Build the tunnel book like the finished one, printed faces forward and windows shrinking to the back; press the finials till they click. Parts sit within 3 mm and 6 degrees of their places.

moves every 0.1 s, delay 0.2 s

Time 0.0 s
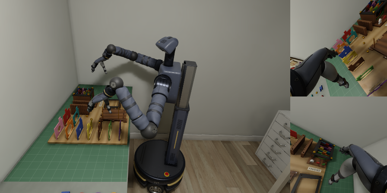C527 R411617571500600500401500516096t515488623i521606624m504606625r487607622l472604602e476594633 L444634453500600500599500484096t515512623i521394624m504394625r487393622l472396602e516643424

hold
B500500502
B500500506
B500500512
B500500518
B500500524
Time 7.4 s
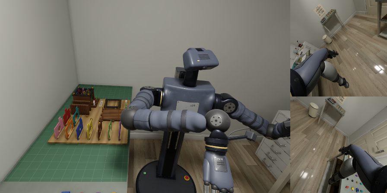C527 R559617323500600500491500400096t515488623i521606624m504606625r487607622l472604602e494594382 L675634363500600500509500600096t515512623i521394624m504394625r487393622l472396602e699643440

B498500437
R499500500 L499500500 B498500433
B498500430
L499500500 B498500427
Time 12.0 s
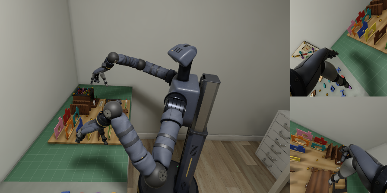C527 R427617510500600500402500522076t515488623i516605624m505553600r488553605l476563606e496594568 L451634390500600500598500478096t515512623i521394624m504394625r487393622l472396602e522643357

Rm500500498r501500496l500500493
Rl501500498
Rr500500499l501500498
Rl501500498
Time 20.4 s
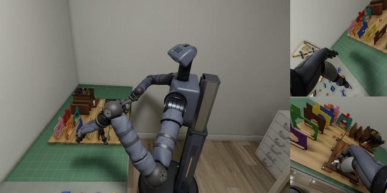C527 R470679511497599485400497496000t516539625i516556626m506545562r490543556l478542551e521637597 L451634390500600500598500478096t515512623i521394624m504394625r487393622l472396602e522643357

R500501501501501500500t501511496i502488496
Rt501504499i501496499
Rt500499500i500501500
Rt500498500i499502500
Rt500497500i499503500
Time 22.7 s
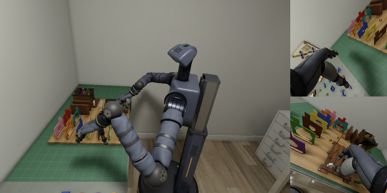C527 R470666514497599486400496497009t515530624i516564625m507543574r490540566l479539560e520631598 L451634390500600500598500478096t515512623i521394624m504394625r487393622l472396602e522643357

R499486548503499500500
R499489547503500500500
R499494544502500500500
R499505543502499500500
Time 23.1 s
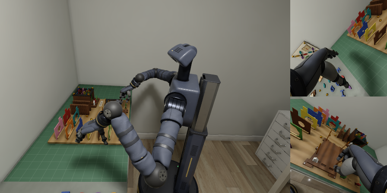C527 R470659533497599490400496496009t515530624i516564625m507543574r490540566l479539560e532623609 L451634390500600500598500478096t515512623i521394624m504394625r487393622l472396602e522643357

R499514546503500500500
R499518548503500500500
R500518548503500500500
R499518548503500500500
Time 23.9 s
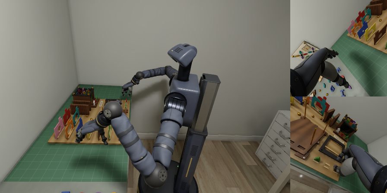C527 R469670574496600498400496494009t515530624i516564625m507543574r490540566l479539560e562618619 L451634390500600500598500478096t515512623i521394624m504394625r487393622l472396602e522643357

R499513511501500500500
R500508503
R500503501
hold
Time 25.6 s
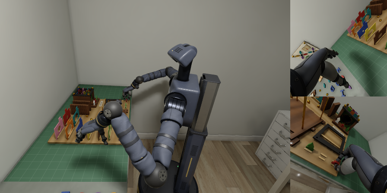C527 R468684583496600500400496494001t515534624i516557626m506543574r490540566l478539560e565621619 L451634390500600500598500478096t515512623i521394624m504394625r487393622l472396602e522643357

Rt501505498i501493497m500500499r500500499l501500499
Rt501510496i502488495m500500497r500500497l501500497
Rt502516494i503488494
Rt502517494i502489495m500500497r500500497l501500497
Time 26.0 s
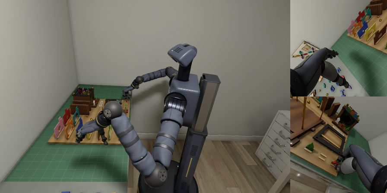C527 R468683583496600500400496494000t515534625i516553626m506543574r490540566l479539560e565621619 L451634390500600500598500478096t515512623i521394624m504394625r487393622l472396602e522643357

Rm500500497r500500497l501500497
Rt501513496i501486494m500500497r500500497
Rm500500497r500500497l500500498
Rm500500497r500500497l500500498
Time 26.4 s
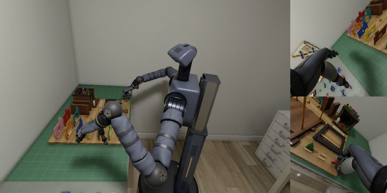C527 R468684583496600500400496494000t515537623i516554626m507543569r490540562l479539556e565621619 L451634390500600500598500478096t515512623i521394624m504394625r487393622l472396602e522643357

hold
Rm500500497r500501498l500501498
R500498500
R501491500
R501483499m500501498r499501499l500501499
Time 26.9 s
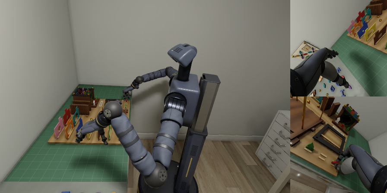C527 R468683583496600500400496494000t515536624i516554626m507544566r491540558l479539553e565621619 L451634390500600500598500478096t515512623i521394624m504394625r487393622l472396602e522643357

R500476492
R500474483
R500478471r500501499l500501499e487498499
R500482460500501499500e478500498
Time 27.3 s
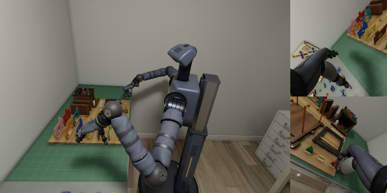C527 R468677582496600500400496494000t515536624i516554626m507544563r490541557l479541552e566619619 L452634391500600500598500478096t515512623i521394624m504394625r487393622l472396602e522643357

R500484454
R500484453
R500483453500500499500
R500484453
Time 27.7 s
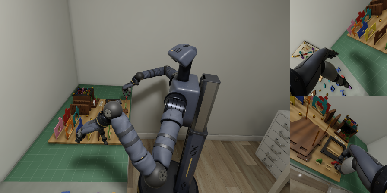C527 R468668566497600500400497495000t515536624i516554626m507545563r490542556l478542551e557619618 L451634390500600500598500478096t515512623i521394624m504394625r487393622l472396602e522643357

R499485455500500499500
R500489458
R500498462
R500508467500501499500
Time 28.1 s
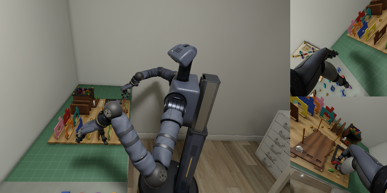C527 R468661546498600500400498495000t515536624i516554626m507545563r490542556l478542551e540622613 L451634390500600500598500478096t515512623i521394624m504394625r487393622l472396602e522643357

R500519468
R500526468
R501527476
R501526487
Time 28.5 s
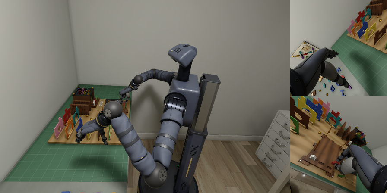C527 R469664530499600500400499496000t515536624i516554626m507545563r490542556l478542551e526626605 L451634390500600500598500478096t515512623i521394624m504394625r487393622l472396602e522643357

R501523495
R500518499
R500511500
hold
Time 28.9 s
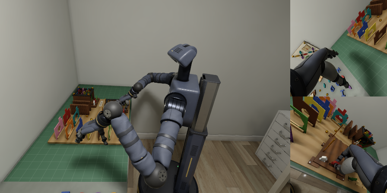C527 R469675523499600500400499496000t515536624i516554626m507545563r490542556l478542551e522633600 L451634390500600500598500478096t515512623i521394624m504394625r487393622l472396602e522643357

hold
hold
hold
hold
hold
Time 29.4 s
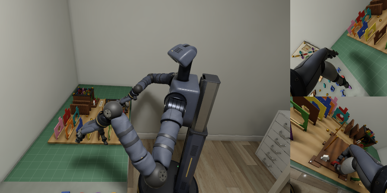C527 R469678523499600500400499496000t515536624i516554626m507545563r490542556l478542551e523634600 L451634390500600500598500478096t515512623i521394624m504394625r487393622l472396602e522643357

R500500501501501501500
R500500502502502501500
R501502501
R500504500
R500506500
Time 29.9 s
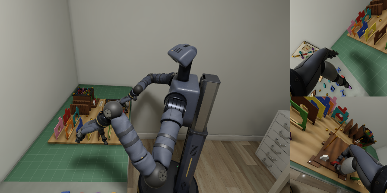C527 R469678523498600502400498498000t515536624i516554626m507545563r490542556l478542551e523634600 L451634390500600500598500478096t515512623i521394624m504394625r487393622l472396602e522643357

R500506500
R500505500
R500502500
hold
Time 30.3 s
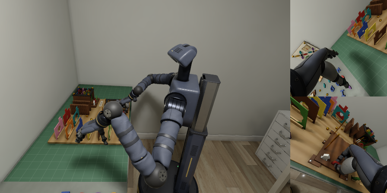C527 R469681523498600502400498498000t515536624i516554626m507545563r490542556l478542551e523635599 L451634390500600500598500478096t515512623i521394624m504394625r487393622l472396602e522643357

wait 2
R500500501499500501500
Rt502510497i502490496r500501500
Rt501503499i501496499
Rt500499500i500501500r500499500
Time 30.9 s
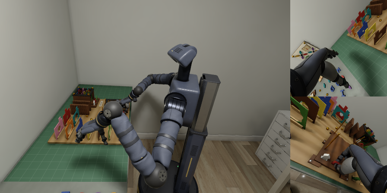C527 R469681523497600501400497498000t515536624i516554626m507545563r490542556l478542551e523636600 L451634390500600500598500478096t515512623i521394624m504394625r487393622l472396602e522643357

Rt500498500i500502500r500499500
Rt500497500i499503500
Rt500496500i499504500
Rt500493500i499509499m500501503r500500503l500499503
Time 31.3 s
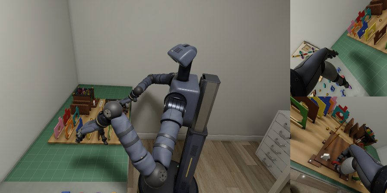C527 R469681523497600501400497498001t515534624i516556626m507545563r490542556l478542551e524636600 L451634390500600500598500478096t515512623i521394624m504394625r487393622l472396602e522643357

Rt500496500m500499504r500499504
Ri499505500m500499508r500499507l501498506
Rl500499503
Rm500501504r500499504
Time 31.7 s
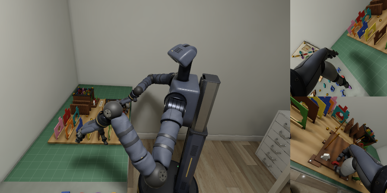C527 R469681523497600501400497498010t515529624i515564625m507544566r490541560l478540553e524636600 L451634390500600500598500478096t515512623i521394624m504394625r487393622l472396602e522643357

Rm500500502r500500502l500500502
Rm499500502r500500502
hold
Rm500500502l501500502
R500499500
R500491500
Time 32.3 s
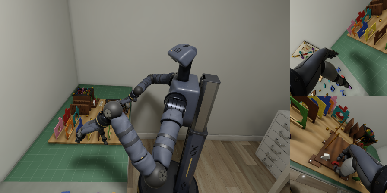C527 R469681523497600501400497498011t515529624i515565626m506544573r490540566l478539558e524636600 L451634390500600500598500478096t515512623i521394624m504394625r487393622l472396602e522643357

R500480500t500499501i500499500
R501470504t500501501
R501465509501500501500
R501464518503500502500t500501500
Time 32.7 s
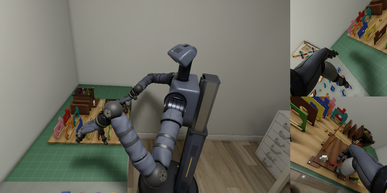C527 R469675523497600501400497498011t515528624i515565626m507544574r490540566l479539559e523634600 L451634390500600500598500478096t515512623i521394624m504394625r487393622l472396602e522643357

R502466527504499503500
R503476534504498503500
R503488537504498504500
R502502537505499504500
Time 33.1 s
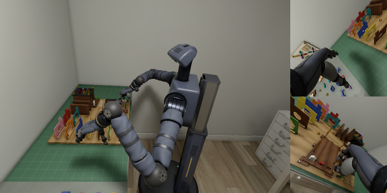C527 R469660533493600505400493496010t515529625i515564626m507544574r490540566l479539559e526625605 L451634390500600500598500478096t515512623i521394624m504394625r487393622l472396602e522643357

R502515535505499504500
R501528530504499503500
R501535526503499503500
R501530518502499502500
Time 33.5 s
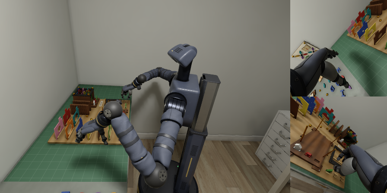C527 R470663549487598512401488494010t515529625i515564626m507544574r490540566l479539559e541622613 L451634390500600500598500478096t515512623i521394624m504394625r487393622l472396602e522643357

R501521510501499501500
R500511503
hold
R500500500
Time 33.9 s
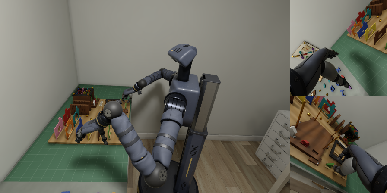C527 R470675556485598514401486492010t515529625i515564626m507544574r490540566l479539559e550625616 L451634391500600500598500478096t515512623i521394624m504394625r487393622l472396602e522643357

hold
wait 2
R500508500t500502500i500498500
R500515500501500500500t501506498i501494498m500500499
R500517500t500501500i500498500m499500500
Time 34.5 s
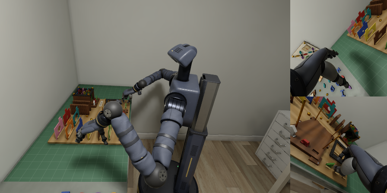C527 R470675556485598514401486492010t515529625i515564626m507544574r490540566l479539559e550625616 L451634390500600500598500478096t515512623i521394624m504394625r487393622l472396602e522643357

R500514500t501505499i501495499r500500499l500500499
R500508500t500500501i500500501m500500501r500500501l500499500
R500502500t500503500i501496500
Rt499503500r500500501l500500501
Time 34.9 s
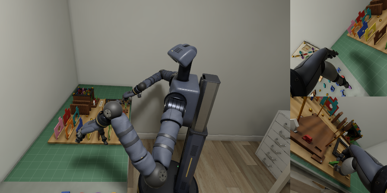C527 R470681556485598515401486492004t515532624i516560625m506544574r490540566l479539559e550628615 L451634390500600500598500478096t515512623i521394624m504394625r487393622l472396602e522643357

Rt499504500i500495500
Rt500504500i500496500
Rt500501500i500499500
Rt501506498i501494498m500500499r500500498l500500499
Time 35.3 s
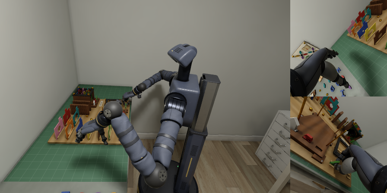C527 R470682556485598515401486492000t515536624i516557626m506544574r490540566l479539560e550628615 L451634390500600500598500478096t515512623i521394624m504394625r487393622l472396602e522643357

Rt501511496i502489495m500500497r500500497l501500497
R500499500t501513495i502487494
R500490500m500500497r500500497l501501497
R500479498t501514495i502487495m500500497r500500497l501500497
R499470490500501500500m500500497
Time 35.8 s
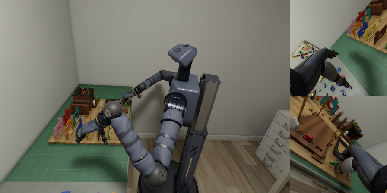C527 R470682556485598515401486492000t515537624i516555625m506544572r490540564l479539557e550628615 L451634390500600500598500478096t515512623i521394624m504394625r487393622l472396602e522643357

R499464480500502500500m500500497r500500497l500500498e476491494
R498466473500503499500e466493489
R497472470500504499500m500500497r500500497l500500498e460495484
R497488468501504499500e459503480
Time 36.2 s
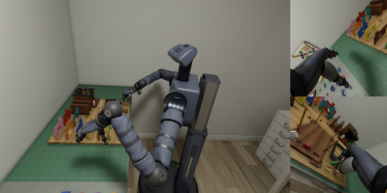C527 R470670551485598515401486494000t514537624i516555625m507544569r491540561l479539555e545625614 L452634391500600500598500478096t515512623i521394624m504394625r487393622l472396602e522643357

R498504469501504499500m500500497r499501498l500501498
R499520478
R499530489500501500500m500501497
R500530497r500501499l500501499
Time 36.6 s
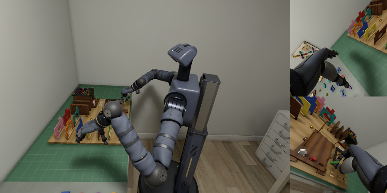C527 R469664538487598517401487499000t514537624i516555625m507544566r490540558l479540552e528626606 L451634390500600500598500478096t515512623i521394624m504394625r487393622l472396602e522643357

R501523499
R500512500
R500504500t502513495r500501499
hold
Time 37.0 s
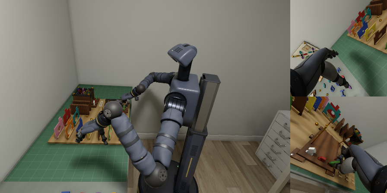C527 R469676535488598517401487500000t514537624i516555625m507545563r490541557l478541551e527633603 L451634391500600500598500478096t515512623i521394624m504394625r487393622l472396602e522643357

hold
hold
hold
R500500500
R500502501
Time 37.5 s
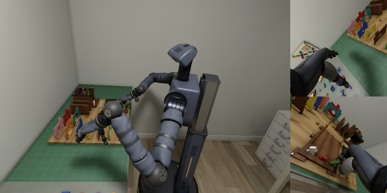C527 R469677535488598517401487500000t515538624i516555625m507545563r490542556l478541551e527633603 L451634390500600500598500478096t515512623i521394624m504394625r487393622l472396602e522643357

R501504501499500501500
R501505501
R501506501
R500505501
hold
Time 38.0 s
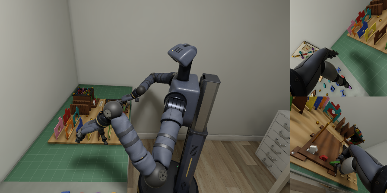C527 R469678535487598516401486500000t515538624i516555625m507545563r490542556l478541551e528634604 L451634390500600500598500478096t515512623i521394624m504394625r487393622l472396602e522643357

hold
hold
hold
hold
R500501500499501500500
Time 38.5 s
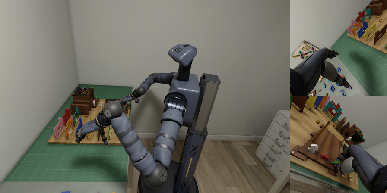C527 R469679535487598516401486500000t515538624i516555625m507545563r490542556l478541551e529634604 L451634390500600500598500478096t515512623i521394624m504394625r487393622l472396602e522643357

R501502500t502510497i502490497r500501500
R501502500500501500500t501503499i501497499
Rt500499500i500501500r500499500
Rt500498500i499502500r500499500
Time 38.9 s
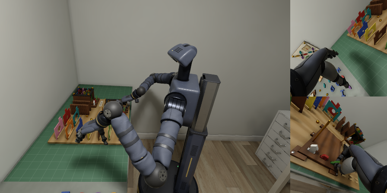C527 R469680535487598515401486502000t515537624i516555625m507545563r490543556l478541551e529635604 L451634390500600500598500478096t515512623i521394624m504394625r487393622l472396602e522643357

Rt500497500i499503500
Rt500496500i499504500
Rt500494500i499506500m500499505r500500503l500500503
Ri499505500m500499504r500499504l500499503
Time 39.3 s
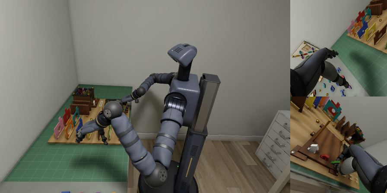C527 R469680535487598515401487502002t515535624i516558625m507545563r490542556l478541551e529635604 L451634390500600500598500478096t515512623i521394624m504394625r487393622l472396602e522643357

Ri500504500m500499507r500499507l501498506
Ri500502500l500499504
Rt501499501m499501504r500499504l500500503
Rm500500502r500500502l500500502
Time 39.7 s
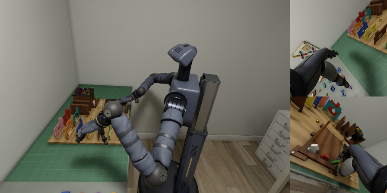C527 R469680535487598515401487502009t514529624i515564625m507544569r490541562l479540556e529635604 L451634390500600500598500478096t515512623i521394624m504394625r487393622l472396602e522643357

Rm500500502r500500502l501499502
Rm500500502l500500501
Rm500500502l500500501
R500498500l500500501
R500490500m500500501
R500480500
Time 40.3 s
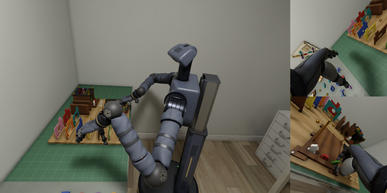C527 R469680535487598515401487502011t515528625i515565625m506544573r490540566l478539559e529635604 L451634390500600500598500478096t515512623i521394624m504394625r487393622l472396602e522643357

R500467500
R500455501
R500449501
R500449500500500500500
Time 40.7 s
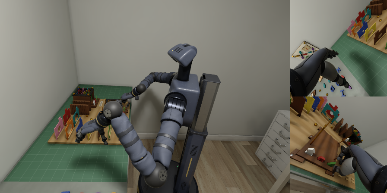C527 R469672535487598515401486502011t515528625i515565625m507544574r490540566l479539560e527631604 L451634390500600500598500478096t515512623i521394624m504394625r487393622l472396602e522643357

R500450500
R500453500
R500464500
R500476500
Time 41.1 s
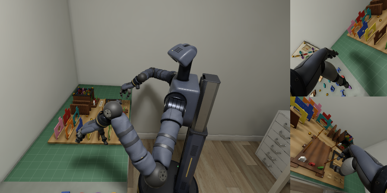C527 R469649536487598515401486502011t515528625i515565625m507544574r490540566l479539560e524620604 L451634390500600500598500478096t515512623i521394624m504394625r487393622l472396602e522643357

R500488501
hold
hold
R500500500
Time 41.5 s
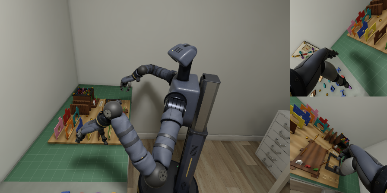C527 R469638535487598515401486502011t515528625i515565625m507544574r490540566l479539560e522613604 L451634390500600500598500478096t515512623i521394624m504394625r487393622l472396602e522643357

hold
B503500510
B507500526
R498500499 L500500499 B511500544
B513501556
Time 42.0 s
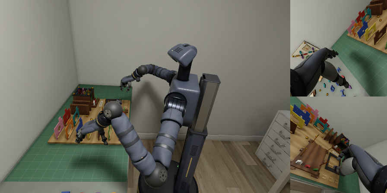C527 R469638535487598515401486501011t515528625i515565625m507544574r490540566l479539560e520613603 L452634390500600500598500479096t515512623i521394624m504394625r487393622l472396602e523643357

R499500498 L500501498 B515501562
B515501559
B512501549
L500500501 B508500535
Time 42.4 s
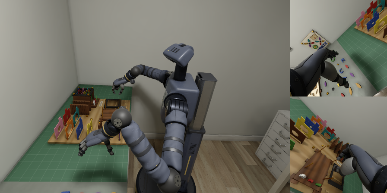C527 R455638518484598513402486485011t515528625i515565625m507544574r490540566l479539560e496613593 L462634372500600500600500494096t515512623i521394624m504394625r487393622l472396602e537644351

B504500517
L500499502
R501500502
hold
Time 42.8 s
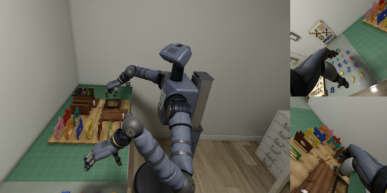C527 R447638504483598511404486474011t515528625i515565625m507544574r490540566l479539560e479613584 L471634360500600500600500506096t515512623i521394624m504394625r487393622l472396602e548644348

hold
hold
hold
hold
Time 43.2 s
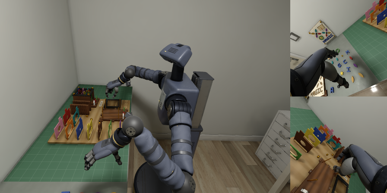C527 R448638505483598511404486475011t515528625i515565625m507544574r490540566l479539560e480613585 L471634361500600500600500505096t515512623i521394624m504394625r487393622l472396602e548643348

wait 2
R502502498499500498500
R504505494496499496500
R506508491494499494500e501500501
R508510489492499491500e502500503
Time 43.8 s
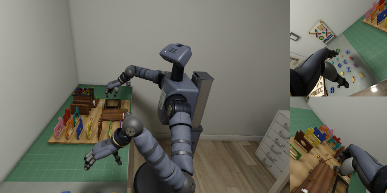C527 R448638505484598511404487475011t515528625i515565625m507544574r490540566l479539560e480614585 L471634361500600500600500505096t515512623i521394624m504394625r487393622l472396602e548643348

R511512486490499488500e502502503
R515513482488499485500e501504501
R518513479485500483500e502504501
R521511477482501480500e504506504
